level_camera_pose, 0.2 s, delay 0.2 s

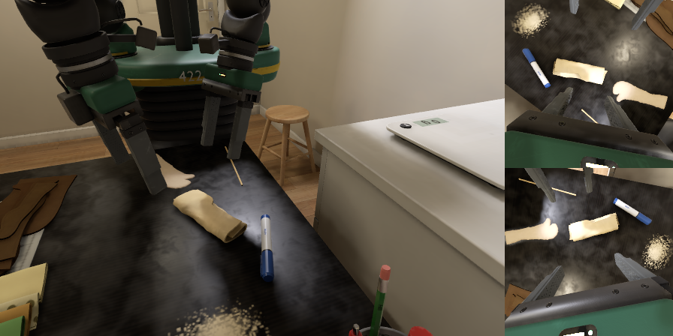R -181 225 384, 12 99 12, 70 0 -71, 110. L -66 247 504, -22 95 -22, -70 0 71, 70. Base. Camera 362, -1 51 86, 100 1 0
R455556346512599512570500429110 L484562376478595478430500571070 B500500500

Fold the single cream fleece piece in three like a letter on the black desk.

done
